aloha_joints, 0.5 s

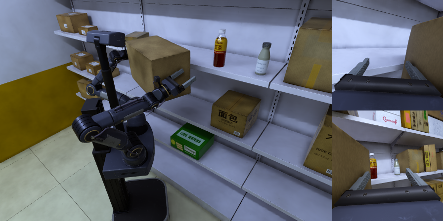R joints -29 -25 4 127 12 -26 151, 384 -116 1473, 86 35 38, 37 -93 1, 104. L joints -19 -67 7 114 124 -54 23, 177 399 1455, 93 37 1, 37 -93 -1, 104. Torso joints 578. Camera 230 -1009 1880, 4 83 -56, 100 -8 -5
[-0.325, -1.171, 0.114, 1.988, 2.170, -0.941, 0.394, 0.95, -0.505, -0.431, 0.078, 2.213, 0.201, -0.460, 2.630, 0.94, 0.578]

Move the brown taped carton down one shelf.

[-0.292, -1.147, 0.143, 1.987, 2.192, -0.936, 0.425, 1.00, -0.446, -0.430, 0.169, 2.214, 0.289, -0.468, 2.591, 1.00, 0.573]
